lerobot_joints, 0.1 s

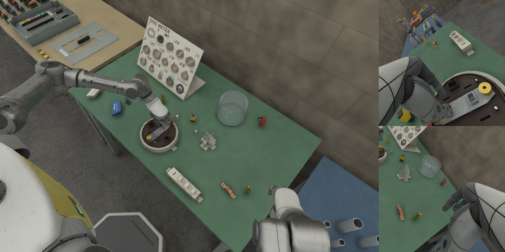R joints 32 106 -41 126 94 -37 7, 525 -438 312, 0 0 -100, 87 50 0, 54, tips 11 2 134, 16 99 135, 7 47 80, -11 43 71. L joints 48 52 -61 103 91 -50 -40, 584 144 89, 1 -6 -100, -5 100 -6, 7, tips 16 -34 134, 17 -67 135, 7 -48 76, -11 -43 69. Torso joints 871. Base. Camera 230 -372 1044, 39 36 -84, 68 -73 1
{"right_j1.pos": 32.5, "right_j2.pos": 105.8, "right_j3.pos": -41.2, "right_j4.pos": 126.1, "right_j5.pos": 93.8, "right_j6.pos": -36.7, "right_j7.pos": 7.0, "right_grip.pos": 52, "right_thumb_x.pos": 10.7, "right_thumb_y.pos": 2.4, "right_thumb_z.pos": 133.6, "right_index_x.pos": 16.4, "right_index_y.pos": 99.2, "right_index_z.pos": 135.4, "right_middle_x.pos": 6.9, "right_middle_y.pos": 46.7, "right_middle_z.pos": 80.2, "right_ring_x.pos": -10.8, "right_ring_y.pos": 43.4, "right_ring_z.pos": 70.9, "left_j1.pos": 47.6, "left_j2.pos": 52.3, "left_j3.pos": -61.0, "left_j4.pos": 103.4, "left_j5.pos": 91.2, "left_j6.pos": -50.2, "left_j7.pos": -40.2, "left_grip.pos": 7, "left_thumb_x.pos": 15.8, "left_thumb_y.pos": -33.7, "left_thumb_z.pos": 134.1, "left_index_x.pos": 17.1, "left_index_y.pos": -67.2, "left_index_z.pos": 135.3, "left_middle_x.pos": 6.8, "left_middle_y.pos": -47.6, "left_middle_z.pos": 76.2, "left_ring_x.pos": -10.6, "left_ring_y.pos": -43.4, "left_ring_z.pos": 69.4, "t1.pos": 870.8, "forward.pos": 0.0, "left.pos": 0.0, "turn_left.pos": 0.0}

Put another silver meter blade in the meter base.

{"right_j1.pos": 32.5, "right_j2.pos": 105.8, "right_j3.pos": -41.2, "right_j4.pos": 126.1, "right_j5.pos": 93.8, "right_j6.pos": -36.6, "right_j7.pos": 7.0, "right_grip.pos": 53, "right_thumb_x.pos": 10.7, "right_thumb_y.pos": 2.3, "right_thumb_z.pos": 133.6, "right_index_x.pos": 16.4, "right_index_y.pos": 99.3, "right_index_z.pos": 135.4, "right_middle_x.pos": 6.9, "right_middle_y.pos": 47.1, "right_middle_z.pos": 80.0, "right_ring_x.pos": -10.8, "right_ring_y.pos": 43.5, "right_ring_z.pos": 70.3, "left_j1.pos": 48.5, "left_j2.pos": 49.2, "left_j3.pos": -63.6, "left_j4.pos": 108.1, "left_j5.pos": 83.0, "left_j6.pos": -49.5, "left_j7.pos": -30.2, "left_grip.pos": 7, "left_thumb_x.pos": 16.4, "left_thumb_y.pos": -34.3, "left_thumb_z.pos": 134.2, "left_index_x.pos": 16.3, "left_index_y.pos": -67.2, "left_index_z.pos": 135.3, "left_middle_x.pos": 6.8, "left_middle_y.pos": -48.3, "left_middle_z.pos": 77.8, "left_ring_x.pos": -10.6, "left_ring_y.pos": -43.2, "left_ring_z.pos": 70.8, "t1.pos": 870.8, "forward.pos": 0.1, "left.pos": -0.1, "turn_left.pos": 0.0}
